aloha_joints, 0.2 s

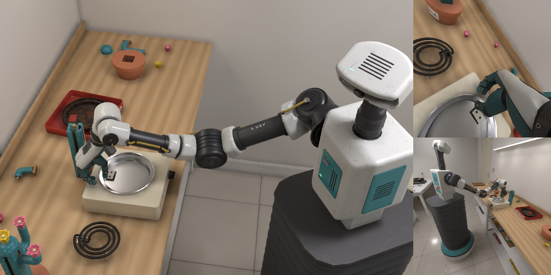R joints 53 21 64 18 -93 -5, 606 -407 98, -24 4 -97, 97 -7 -24, 21, tips 14 28 124, 25 64 126, 6 65 125, -10 41 58, -22 40 52. Torso joints 341. Base. Camera 709 669 1282, -28 -66 -70, -93 37 3
[0.925, 0.370, 1.125, 0.314, -1.628, -0.081, 0.22, 0.014, 0.028, 0.124, 0.025, 0.064, 0.126, 0.006, 0.065, 0.125, -0.010, 0.041, 0.058, -0.022, 0.040, 0.052, 0.341, 0.000, 0.000, 0.000]

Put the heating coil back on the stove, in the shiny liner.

[0.938, 0.349, 1.152, 0.287, -1.645, -0.041, 0.63, 0.015, 0.008, 0.124, 0.024, 0.085, 0.126, 0.006, 0.084, 0.125, -0.010, 0.040, 0.062, -0.021, 0.040, 0.056, 0.341, 0.000, 0.000, 0.000]
